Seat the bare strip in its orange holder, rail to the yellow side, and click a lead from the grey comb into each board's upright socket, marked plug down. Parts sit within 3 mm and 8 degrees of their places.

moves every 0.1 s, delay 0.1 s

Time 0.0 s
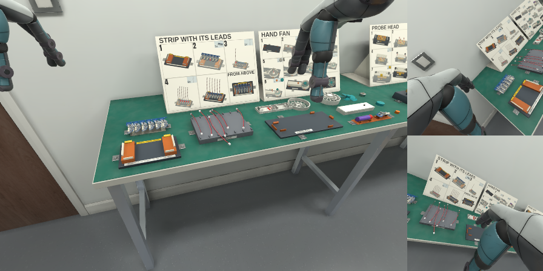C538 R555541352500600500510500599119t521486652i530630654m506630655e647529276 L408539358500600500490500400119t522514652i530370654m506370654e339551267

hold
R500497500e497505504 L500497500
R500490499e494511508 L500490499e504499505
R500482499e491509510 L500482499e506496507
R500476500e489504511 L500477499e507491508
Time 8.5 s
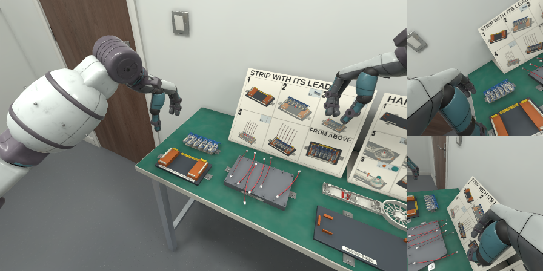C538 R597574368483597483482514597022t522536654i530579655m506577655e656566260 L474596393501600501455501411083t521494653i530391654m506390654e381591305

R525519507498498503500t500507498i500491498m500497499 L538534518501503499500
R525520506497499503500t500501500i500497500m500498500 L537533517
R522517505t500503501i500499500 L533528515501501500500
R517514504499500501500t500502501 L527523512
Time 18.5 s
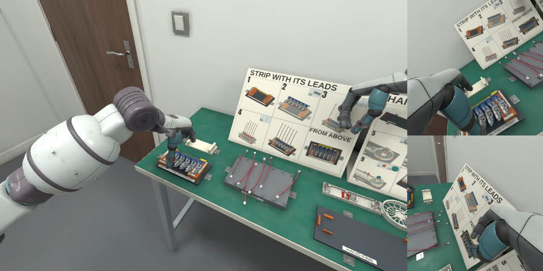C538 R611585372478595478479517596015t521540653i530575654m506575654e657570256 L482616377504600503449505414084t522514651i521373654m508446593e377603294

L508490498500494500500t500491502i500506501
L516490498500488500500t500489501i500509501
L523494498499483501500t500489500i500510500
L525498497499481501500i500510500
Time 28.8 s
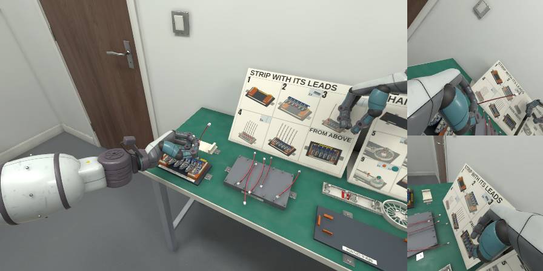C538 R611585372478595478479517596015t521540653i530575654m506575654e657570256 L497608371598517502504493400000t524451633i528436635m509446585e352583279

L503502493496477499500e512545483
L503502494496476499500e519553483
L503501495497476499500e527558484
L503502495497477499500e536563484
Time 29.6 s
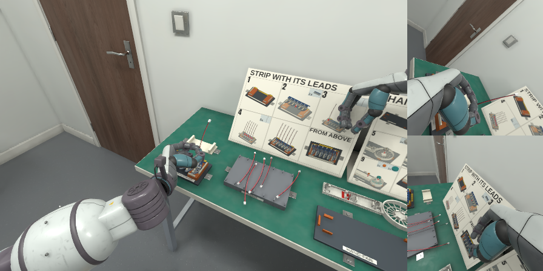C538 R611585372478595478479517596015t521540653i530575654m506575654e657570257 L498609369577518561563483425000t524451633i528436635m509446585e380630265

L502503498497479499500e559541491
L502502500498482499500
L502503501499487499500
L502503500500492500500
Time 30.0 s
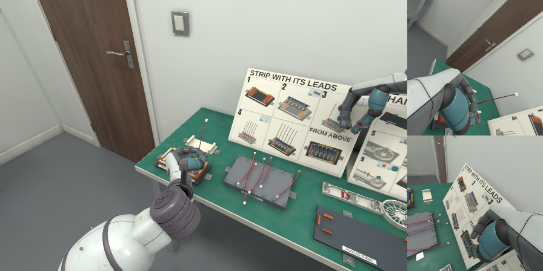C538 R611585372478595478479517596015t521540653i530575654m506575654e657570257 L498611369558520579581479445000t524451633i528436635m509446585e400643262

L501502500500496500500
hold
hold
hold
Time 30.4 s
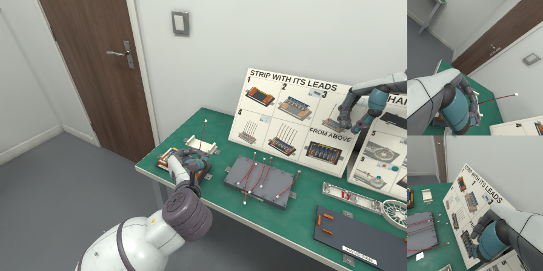C538 R611585372478595478479517596015t521540653i530575654m506575654e657570257 L498611369554520582584479450000t524451633i528436635m509446585e402644262

hold
L500499501
hold
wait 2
L498500499
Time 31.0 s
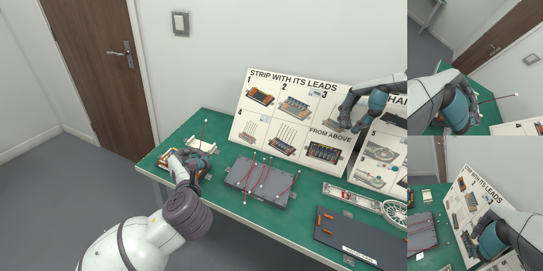C538 R611585372478595478479517596015t521540653i530575654m506575654e657570256 L498611370554520582584479450000t524451633i528436635m509446585e403644262

L496501499e493497500
L496501499
L497501500
hold
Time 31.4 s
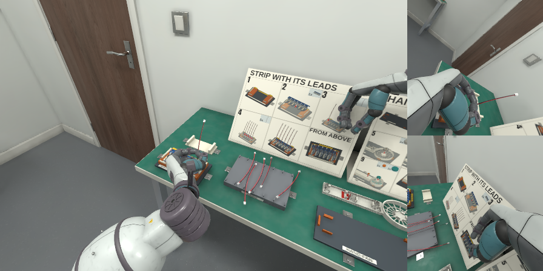C538 R611585372478595478479517596015t521540653i530575654m506575654e657570256 L496612369554520582584479450000t524451633i528436635m509446585e401643262

hold
hold
L499501500
hold
L498501500
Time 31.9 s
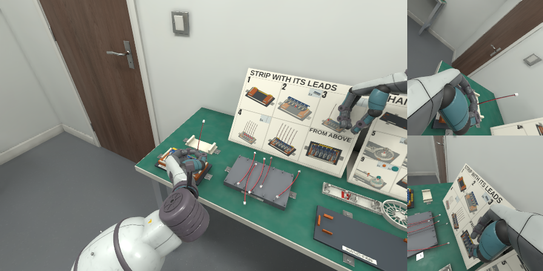C538 R611585372478595478479517596015t521540653i530575654m506575654e657570256 L496612369554520582584479450000t524451633i528436635m509446585e400643262

L498501500
L498501500
L499501500
L499502500
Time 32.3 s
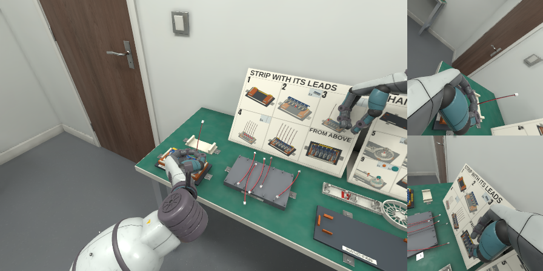C538 R611585372478595478479517596015t521540653i530575654m506575654e657570256 L495612369554520582584479450000t524451633i528436635m509446585e399643261

L500502500
L501502500
L501502500
hold
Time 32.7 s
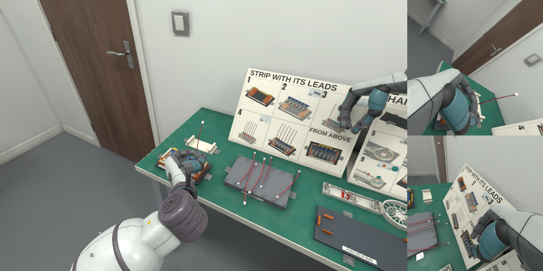C538 R611585372478595478479517596015t521540653i530575654m506575654e657570256 L495613369554520582584479450000t524451633i528436635m509446585e400643261

L500501500
hold
hold
hold
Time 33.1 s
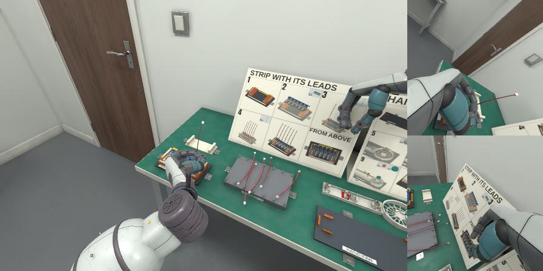C538 R611585372478595478479517596015t521540653i530575654m506575654e657570257 L495613370554520582584479450000t524451633i528436635m509446585e400643261

Lt500498499i500501499m500500502
L500501500t501500500i500499500m500500504
Lt500501500i500497500m500500505
L500501500500501500500t500502500m500500503
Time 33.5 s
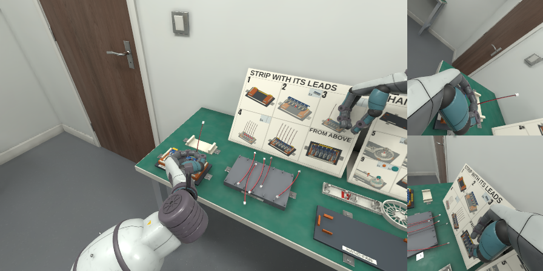C538 R611585372478595478479517596015t521540653i530575654m506575654e657570257 L495613369554520582584479450000t525451633i528435635m509446588e400643261

L500500500500503502500t499503500i499497500m500500502
L499499501500507504500t500506500i499495500m500500502
L498499502499514507500t500508500i499493500e464477508
L498500502499521511500t500505500m500500502
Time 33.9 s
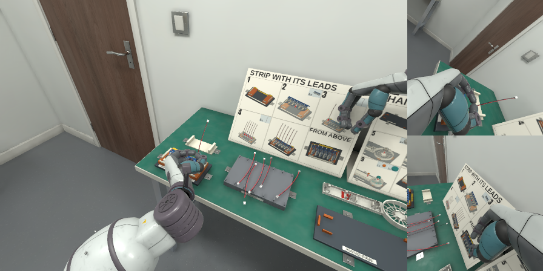C538 R611585372478595478479517596015t521540653i530575654m506575654e657570257 L495614370561524575579484441000t524457633i527429635m509446592e392639262

L497502502499524513500t500502500
L497504502499525513500e445451513
L497505503498526513500
L497505503498526514500
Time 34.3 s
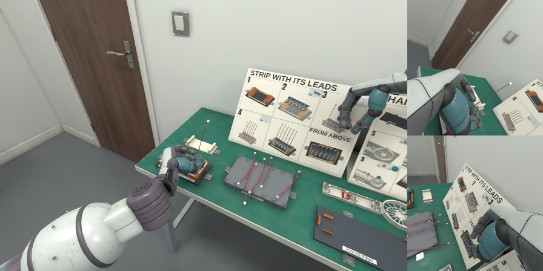C538 R611585372478595478479517596015t521540653i530575654m506575654e657570257 L496616370578538550556495417002t524459633i527426635m509446593e371620267

L497505502498525513500
L498505502498525513500e468444520
L498506503498526513500e474442523
L498506504499526513500e482448522
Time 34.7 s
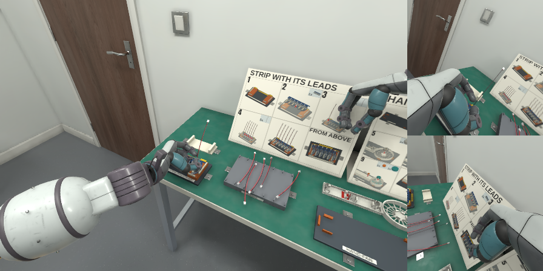C538 R611585372478595478479517596015t521540653i530575654m506575654e657570257 L496620369581555520523501403002t524459633i527426635m509446593e358598275

L498506504499525513500e490460520
L499506503498524513500e497469520
L499506502498520510500e500475518
L499505502499514507500
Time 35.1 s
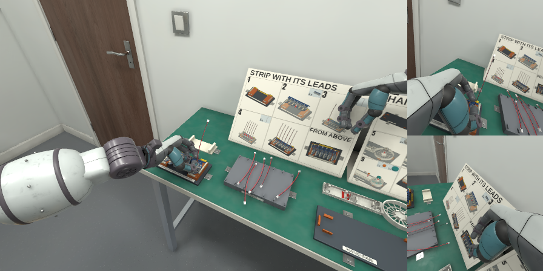C538 R611585372478595478479517596015t521540653i530575654m506575654e657570256 L495623369573568493490501400002t524459633i527426635m509446593e356585283

R500500500 L500505501500507504500
L500503501500503502500
L500502500
hold
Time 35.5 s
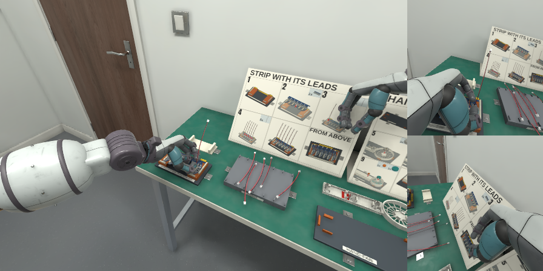C538 R611584372478595478479517596015t521540653i530575654m506575654e657570257 L495625369569571488483500401002t524459633i527426635m509446593e356583285

L500501500
hold
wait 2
L499502499t500496500i500503500
L498503497t500494500i500505500
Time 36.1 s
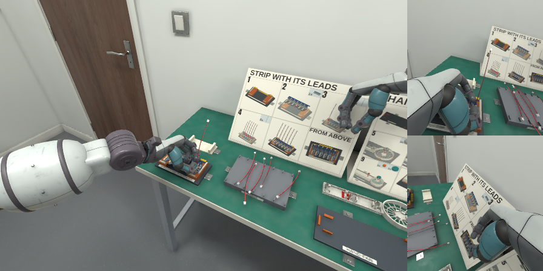C538 R611585372478595478479517596015t521540653i530575654m506575654e657570257 L495625369569571488483500401001t524458633i527426635m509446593e356583285

hold
L500501499t500496500i501505500
L500501500t500497500i501505500
L500503500t500497500
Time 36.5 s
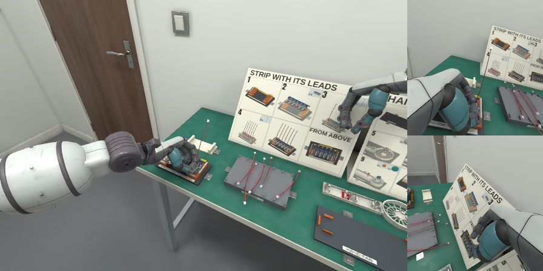C538 R611585372478595478479517596015t521540653i530575654m506575654e657570257 L494626369570571488483500401000t524452633i528432635m509446593e356583284

L500504500t500497500
L501505500t500501500
L501507500t500499499i500502499m500500498
L502509501t500497498i500504498m500501496
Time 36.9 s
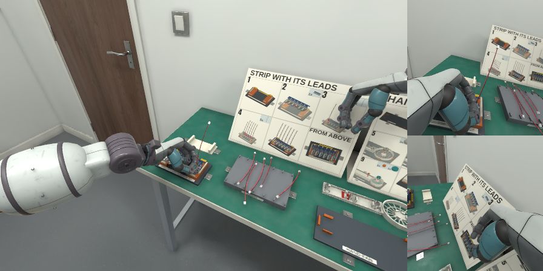C538 R611584372478595478479517596015t521540653i530575654m506575654e657570257 L494627369570571489483500401000t525452632i528434635m509446593e356584285

L502510501i501504498
L502511500t499496499m500500496
L502513500m500500496
L503514500m500500496
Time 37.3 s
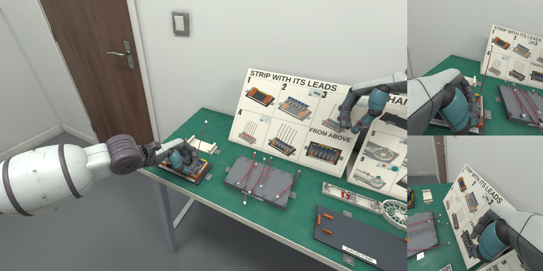C538 R611584372478595478479517596015t521540653i530575654m506575654e657570257 L494628369570571489483501401000t526452631i529435634m509446587e357584285

Lm500500496
hold
L503509501i500504499m500500496
L502505501
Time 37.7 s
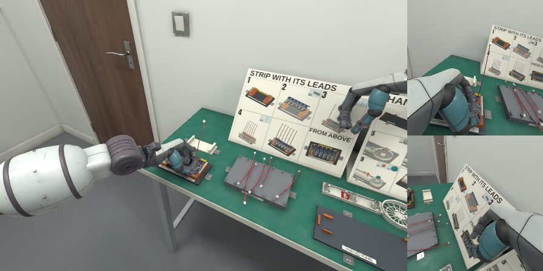C538 R611584372478595478479517596015t521540653i530575654m506575654e657570257 L494628369570571489483501401000t526452631i529435634m509446583e357584285

L502502500m500499497
L501500500
L501500500
Lm500499498
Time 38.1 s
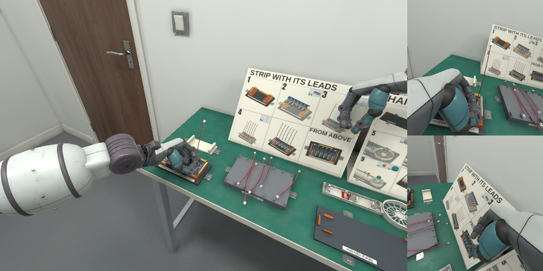C538 R611584372478595478479517596015t521540653i530575654m506575654e657570257 L494627369569571488483500401000t525452632i528435635m509445580e356584284

hold
Lm500499499
Lt500497499i500503498
L501500501t500499500i500501500
Lt500501500i500499500
L501499500m500501500
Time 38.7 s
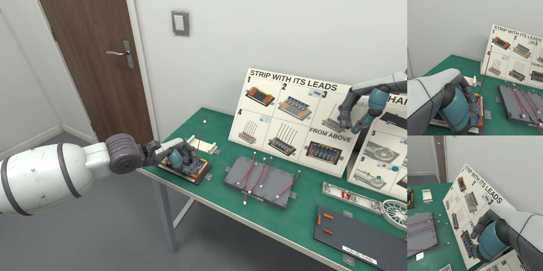C538 R611584372478595478479517596015t521540653i530575654m506575654e657570257 L494627369570571488483500401000t525452633i528435635m509444579e356584284

Lt500501500i500498500
L501499500t500502500
L500499500t501504500i500497500
L497495501t500509500i499492500m500500504
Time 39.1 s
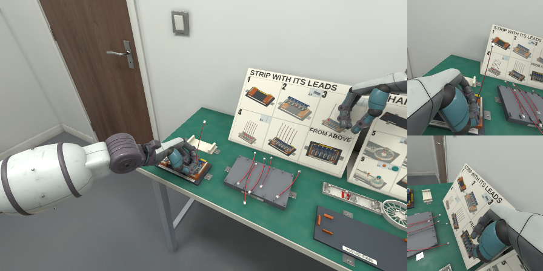C538 R611584372478595478479517596015t521540653i530575654m506575654e657570257 L494627369570571488483500401000t525454632i528433635m509445579e356584284

L494492501t500507500i499492500m500500507e495491499
L491490501t499503501m500499509e494488498
L491490501m500500508
L494493501m500500507
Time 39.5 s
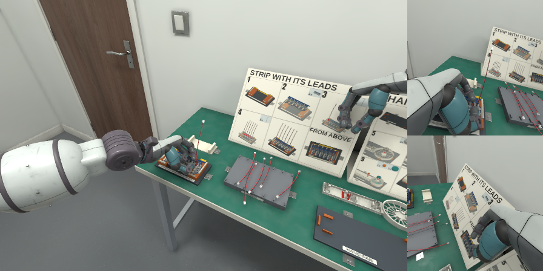C538 R611585372478595478479517596015t521540653i530575654m506575654e657570257 L491624369570571488484500401005t524461633i527425635m509445587e354580283

Lt500499500
Lm500500503
hold
L499499500
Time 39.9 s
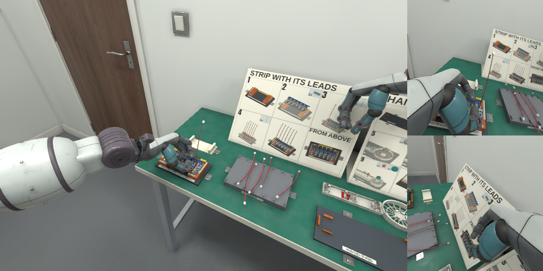C538 R611585372478595478479517596015t521540653i530575654m506575654e657570256 L491623369569571488483500401004t524459633i527425635m509445593e354580283

L494490497500499502500
L491479491501497505500
L501470475501492509500
L516469461501488513500
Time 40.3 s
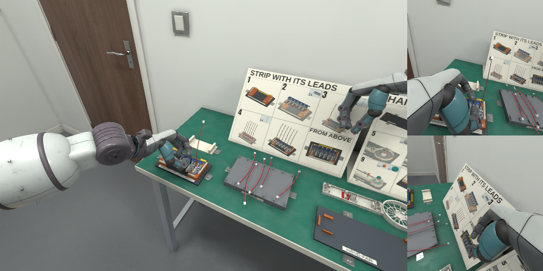C538 R611585372478595478479517596015t521540653i530575654m506575654e657570256 L489615365565576493489500401004t524459633i527425635m509445593e352577282

L534477465501486515500e528509533
L546489476500485515500e551517553
L552498485498484515500e567510566
L553502491497484515500e577489572
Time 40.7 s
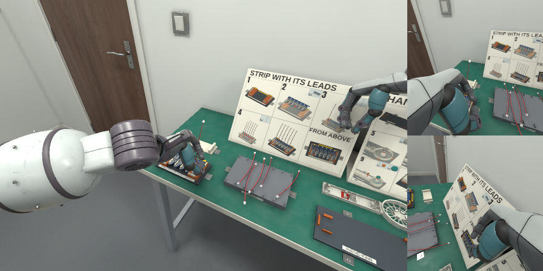C538 R611584372478595478479517596015t521540653i530575654m506575654e657570257 L505609354549587505512499401004t524459633i527425635m509445593e369581300

L553503494497485516500e583469572
L552504495497485516500e589458566
L551505495496485516500e592453556
L551505496495484515500e595457544
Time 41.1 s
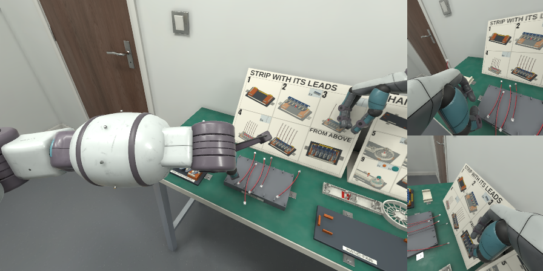C538 R611585372478595478479517596015t521540653i530575654m506575654e657570257 L525611352529595509534499406004t524459633i527425635m509445593e404567327

L552505497494484514500e596459533
L554506497494485514500e598472521
L557507497494485513500e598475511
L560509496493485512500e596483502
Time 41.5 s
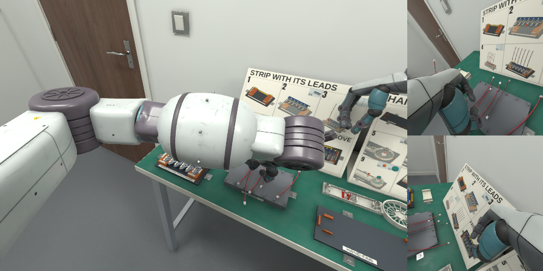C538 R611585372478595478479517596015t521540653i530575654m506575654e657570257 L547615350509600505554499416004t524459633i527425635m509445593e444554336

L554512496494487509500e581490496
L544516496497490504500e561501492
L528517499500493501500e536507493
L513518499500497500500
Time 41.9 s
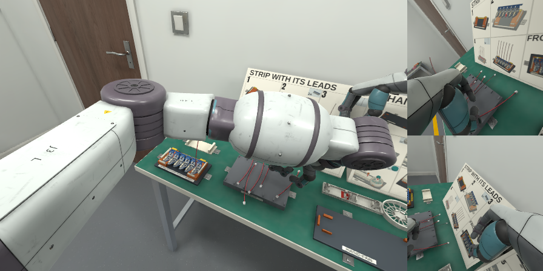C538 R611585372478595478479517596015t521540653i530575654m506575654e656570257 L565621349500600500567500426004t524459633i527425635m509445593e471553334

L504513500
L501505500
hold
hold
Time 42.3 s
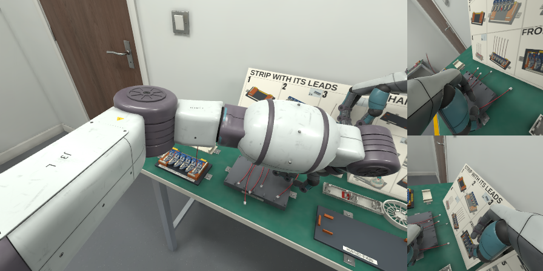C538 R611584372478595478479517596015t521540653i530575654m506575654e657570257 L567624348500600500568500426004t524459633i527425635m509445593e473555333

L501505501
L502511502500501500500
L501513502
L500511501
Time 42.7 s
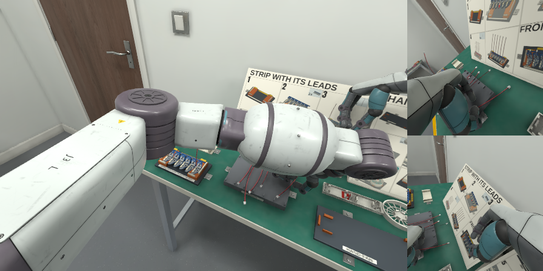C538 R611584372478595478479517596015t521540653i530575654m506575654e657570257 L567627349500600500567500426004t524459633i527425635m509445593e473557333

L500509500
L500507500
L500505500
L500504500
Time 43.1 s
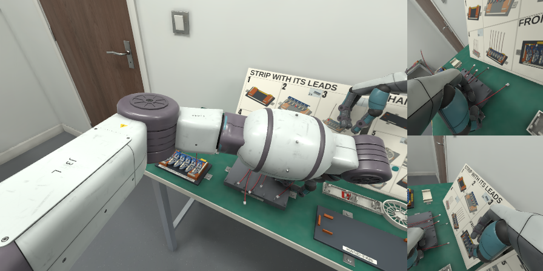C538 R611584372478595478479517596015t521540653i530575654m506575654e657570257 L567630349500600500567500426003t524459633i527425634m509445593e473559333

Li499499501
Li499499502
Li499498502
Lt500500501
Lt500499501i500500502
Lt500495500i500503501
Li500504501
Lt500496500i500504501
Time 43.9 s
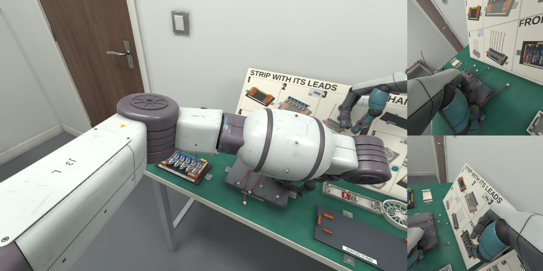C538 R611584372478595478479517596015t521540653i530575654m506575654e657570257 L567630349500600500567500426000t524456633i527428634m509445593e473559333

Lt500497500i500503501
Lt500497500i500503501
L501504499t500497500i500504501
Lt500497500
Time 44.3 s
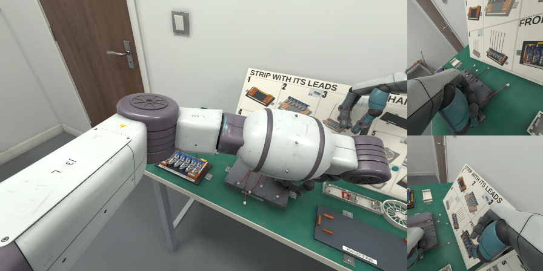C538 R611584372478595478479517596015t521540653i530575654m506575654e657570257 L567630349500600500567500426000t524452633i528432634m509445593e473559333

Lt500496500i500503501
Lt500500499i500500501
Lt500497498i500503499m500500497
Lt501495497i501505498m500501496
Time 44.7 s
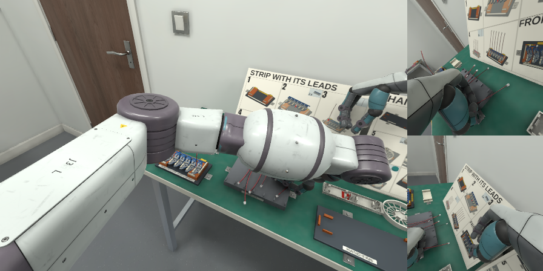C538 R611584372478595478479517596015t521540653i530575654m506575654e657570257 L567630349500600500567500426000t524451633i528434634m509445592e473559333

L501503499i501505498
L501500499m500500496
L500496499t500497499i500502499m500500496
L500492500t500498499m500500496e500492501
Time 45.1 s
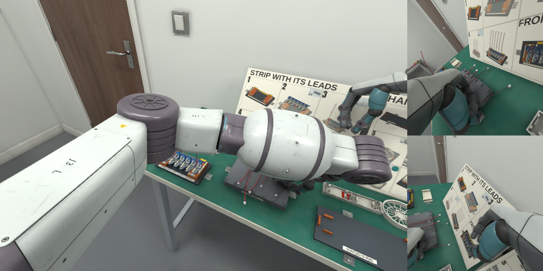C538 R611584372478595478479517596015t521540653i530575654m506575654e657570257 L567629349500600500567500426000t524450632i528435634m509446587e473559333

L500489500i500501499m500500497
L500487500
L500486500
L500486500
